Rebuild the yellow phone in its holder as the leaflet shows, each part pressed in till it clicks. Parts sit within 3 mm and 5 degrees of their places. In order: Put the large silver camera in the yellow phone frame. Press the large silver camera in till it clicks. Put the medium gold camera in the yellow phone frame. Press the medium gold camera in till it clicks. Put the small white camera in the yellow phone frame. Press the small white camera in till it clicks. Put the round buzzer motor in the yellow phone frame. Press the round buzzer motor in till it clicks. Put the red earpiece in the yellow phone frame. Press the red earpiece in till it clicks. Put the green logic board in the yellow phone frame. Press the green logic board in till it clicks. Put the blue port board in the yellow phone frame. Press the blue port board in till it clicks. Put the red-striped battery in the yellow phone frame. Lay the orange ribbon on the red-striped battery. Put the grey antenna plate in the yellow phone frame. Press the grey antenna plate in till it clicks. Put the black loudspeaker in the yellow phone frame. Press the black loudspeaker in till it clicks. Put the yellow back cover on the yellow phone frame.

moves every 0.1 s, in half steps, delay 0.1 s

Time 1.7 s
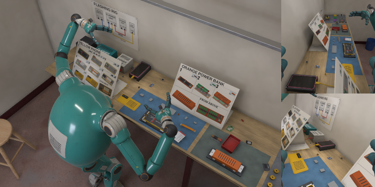C549 R518831517474509596591470528126t500425646i512574647m488574647e498885430 L431804640582528450447507416126t500575645i512426647m488426647e350848636

R502468501e490454490 L502470501e503460486
R503478502499500502500e484460491 L504482505499500502500e503466483
R502494504496500502500e489474491 L506498506498500503500e502480488
R502506504e496488491 L506510506e503496495
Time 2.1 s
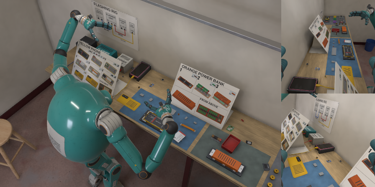C549 R518825518474509596592471528126t500425646i512574647m488574647e495874428 L432799640582528450446506416126t500575645i512426647m488426647e351838633

Le502504501
hold
hold
hold
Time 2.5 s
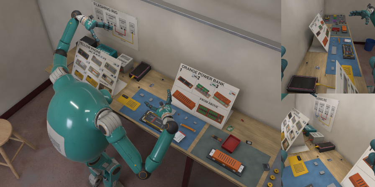C549 R518826518474510596592472528126t500425646i512574647m488574647e495874427 L432800641582529450447505416126t500575645i512426647m488426647e351839633

E501506
E505525
E509547
E510556
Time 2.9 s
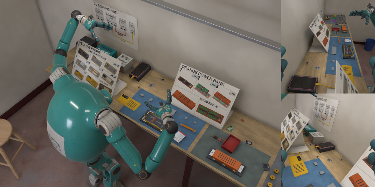C549 R518826518474510596592471528126t500425646i512574647m488574647e495874427 L432800641582529450447505416126t500575645i512426647m488426647e351839633

E508544
hold
hold
hold
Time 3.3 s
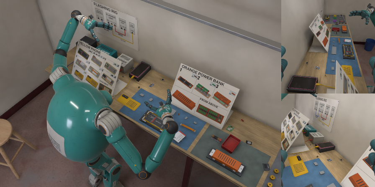C549 R518826518474510596592471528126t500425646i512574647m488574647e495874427 L432800641582529450447505416126t500575645i512426647m488426647e351839633

hold
hold
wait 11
B500501505
B501504516
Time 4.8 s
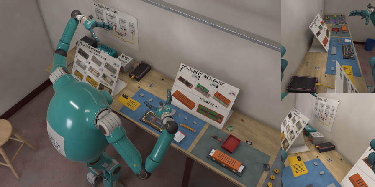C549 R518826518474510596592471528126t500425646i512574647m488574647e495874427 L432800641582529450447505416126t500575645i512426647m488426647e351839633

B502507530
B503509543
R499500502 B504512553
B504514561
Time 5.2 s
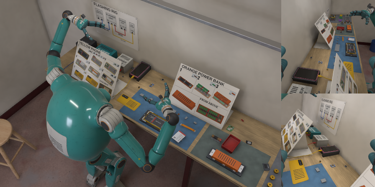C549 R514826536462510592587471539126t500425646i512574647m488574647e503874443 L413800646587529461458505409126t500575645i512426647m488426647e333839628

B504515568
B504516572
B505517573
B505516572
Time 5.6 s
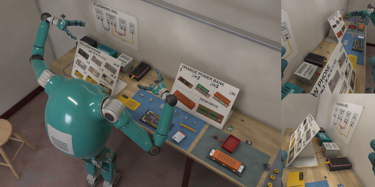C549 R504826561445510583578471555126t500425646i512574647m488574647e510874464 L384800651593529478476505403126t500575645i512426647m488426647e313839619

B504515568
B503514562
B503512553
B503509543
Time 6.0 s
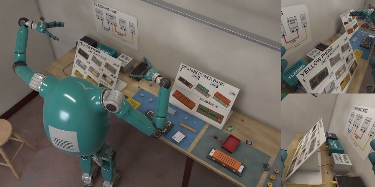C549 R486826587428510569564471571126t500425646i512574647m488574647e513874497 L349800648596529499498505400126t500575645i512426647m488426647e284839600

L503500501498500501500 B502506531
B501504518
hold
hold
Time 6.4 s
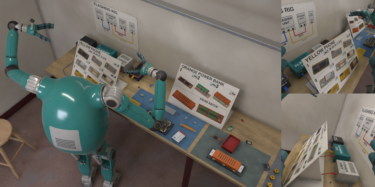C549 R480826594424510564560471575126t500425646i512574647m488574647e513874506 L339800646596529505504504400126t500575645i512426647m488426647e277838593

hold
hold
hold
hold
R509506505492500482500t500502501i500499501m500499501
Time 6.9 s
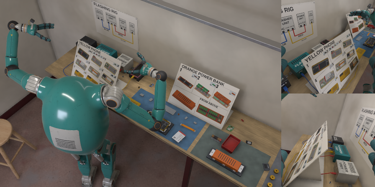C549 R480826594424510564560471575126t500425646i512574647m488574647e513874506 L340800646596529505504504400126t500575645i512426647m488426647e277838594

R518514512485502461500t500509503i500493502m500493502
R523520518482502449500t500505501i500497501m500497501
R527526523482500442500t500513504i500490503m500490503
R531526526484498442500t500498498i500501499m500501499
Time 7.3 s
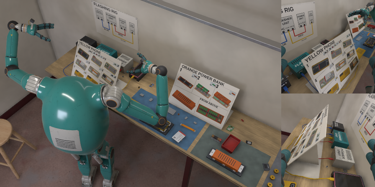C549 R484830596430534563552464578121t500431648i512570648m488570648e522862507 L340800646596529505504504400126t500575645i512426647m488426647e277838594

R532528530484498442500t500499497i500496498m500496498
R537532534486496441500t500497497i500496498m500496498
R539534540489496439500t500505498i500496498m500496498
R539536546492494440500t500504499i500497499m500497499
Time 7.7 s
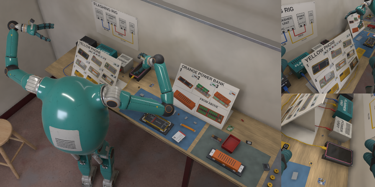C549 R493838604455572554528454584114t500433646i512563647m488563647e533837514 L340800646596529505504504400126t500575645i512426647m488426647e277838594

R539536546493492442500t500508500i500496500m500496500
R528536529494490446500t500508500i500495500m500495500
R510538509498490449500t500506500i500491500m500491500
R499538492499488452500t500508500i500495500m500495500
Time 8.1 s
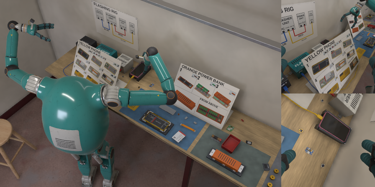C549 R500846611483586548505453588102t500441645i512559647m488559647e535825520 L340800646596529505504504400126t500575645i512426647m488426647e277838594

R497538488501488456500t500507500i500493500m500493500
R508540499500488459500t500507500
R521540513499486463500t500506500i500492500m500492500
R527538523498484466500t500506500i500495500m500495500
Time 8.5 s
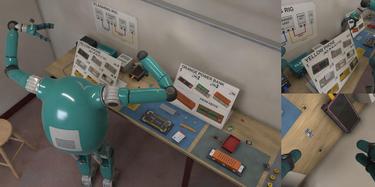C549 R502856610512588547478456587084t500450645i512551647m488551647e535821523 L340800646596529505504504400126t500575645i512426647m488426647e277838594

R528540525498484470500t500506497i500492497m500492497
R530540524496484476500t500506495i500495498m500495498
R532538523495482478500t500506493i500494495m500494495
R533538525493480483500t500506492i500495493m500495493
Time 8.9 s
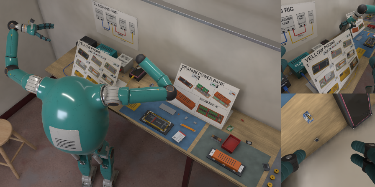C549 R508863615523585547461464585069t500457643i512543645m488543645e535824526 L340800646596529505504504400126t500575645i512426647m488426647e277838594

R533538525490480487500i500492488m500492488
R533538525489480490500t500503496i500496493m500496493
R531538526489480494500t500504495i500496493m500496493
R532536523488480497500t500508494i500496496m500496496
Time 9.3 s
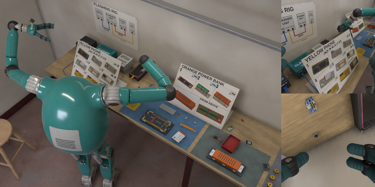C549 R516872621525586545444475579054t500463635i512534634m488534634e534827528 L340800646596529505504504400126t500575645i512426647m488426647e277838594

R533536525486478497500t500507496i500492497m500492497
R533538525486478497500t500506498i500496499m500496499
R533540525487478499500t500505500i500495500m500495500
R533542525483476501500t500505500i500495500m500495500
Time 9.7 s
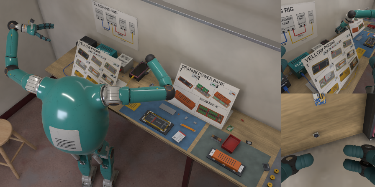C549 R523880626520590539432484571040t500472629i512528631m488528631e533830532 L340800646596529505504504400126t500575645i512426647m488426647e277838594

R533546527480474504500t500505500i500495500m500495500
R533552525476472510500t500503500i500495500m500495500
R527554521472472512500i500496500m500496500
R515552515477476503500t500501500
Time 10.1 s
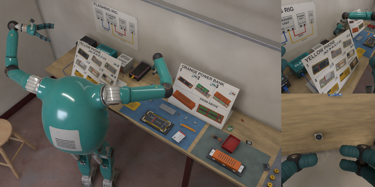C549 R530891631509596528419491558029t500477629i512523631m488523631e530835541 L340800646596529505504504400126t500575645i512426647m488426647e277838594

R508546508485482491500t500503498i500496498m500496498
R503528501493490490500t500501500i500499500m500499500
Rt500503499i500497499m500497499
Rt500499501i500501501m500501501
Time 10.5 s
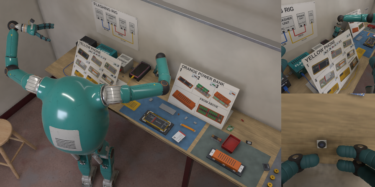C549 R532901633508598517412499547023t500479629i512519630m488519630e526839549 L340800646596529505504504400126t500575645i512426647m488426647e277838594

hold
hold
R504502498500504500500
R507506495501506502500
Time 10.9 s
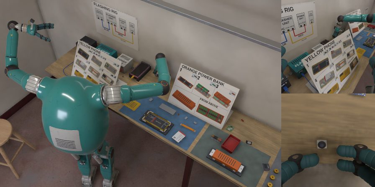C549 R533901633508598517412499548024t500478629i512520630m488520630e526839549 L340800646596529505504504400126t500575645i512426647m488426647e277838594

R506508493501506502500
R506508493
R504508494500504500500
R504510494500504500500
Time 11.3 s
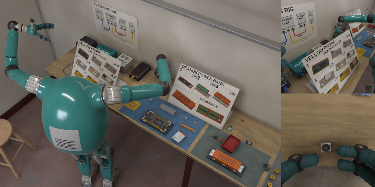C549 R534903631508598517414498551024t500478629i512520630m488520630e527839548 L340800646596529505504504400126t500575645i512426647m488426647e277838594

R501510497
R500510500500502500500
R500510500
R500510500
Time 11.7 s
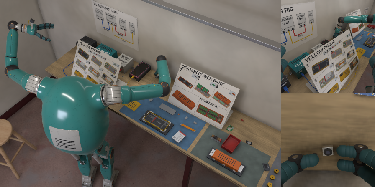C549 R534905631508598517415498553024t500478629i512520630m488520630e527840547 L340800646596529505504504400126t500575645i512426647m488426647e277838594

R500510500
R500510500
R500510500
R500510500
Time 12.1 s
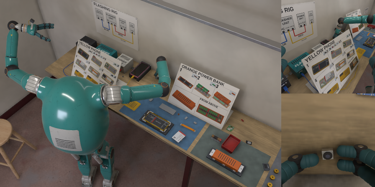C549 R534907631508598517415498553024t500478629i512520630m488520630e526841548 L340800646596529505504504400126t500575645i512426647m488426647e277838594

R502498499i500501501
Ri500502502
hold
R500500500
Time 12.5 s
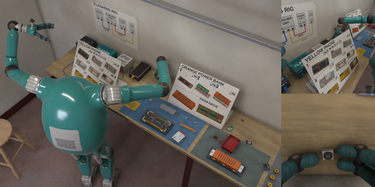C549 R534906631508598517415498553025t500478629i512520630m488520630e526841548 L340800646596529505504504400126t500575645i512426647m488426647e277838594

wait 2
R501500502500498500500
R501498502502496499500t500505500i500497501m500496500
R501498502i500495500m500495500
Rt500505500i500495500m500495500
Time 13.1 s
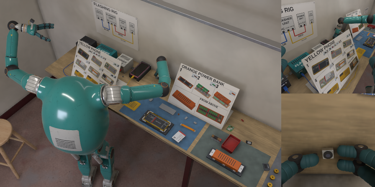C549 R534906631508598518414498551021t500481629i512519631m488518631e526841547 L340800646596529505504504400126t500575645i512426647m488426647e277838594

Rt500503500i500494500m500495500
Rt500503500i500495500m500495500
Rt500503500i500495500m500495500
Rt500501500i500495500m500495500
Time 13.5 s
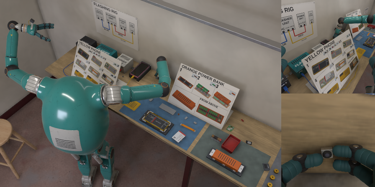C549 R534906631508598518414498551012t500484630i512513631m488513631e526841547 L340800646596529505504504400126t500575645i512426647m488426647e277838594

Rt500498500i500500499m500495500
Rm500495500
Rt500501499i500498499m500500499
Rt500504498i500497499m500500499
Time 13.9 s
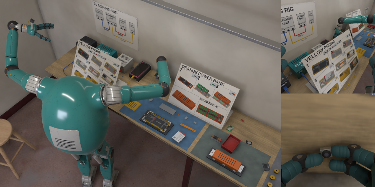C549 R534906631508598518414498551009t500483630i512512631m488507631e526841547 L340800646596529505504504400126t500575645i512426647m488426647e277838594

Rt500506498i500495499m500499499
Rt500504498
Rt500505498i500495498m500498499
Rt500505497i500494497m500498499
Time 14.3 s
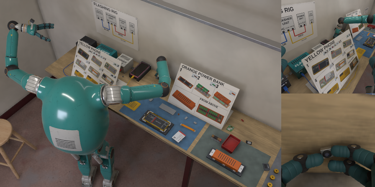C549 R534906631508598518414498551007t500485630i512512631m488506630e526841547 L340800646596529505504504400126t500575645i512426647m488426647e277838594

Rt500506497i500493497
hold
R500496500
R497470497504498494500
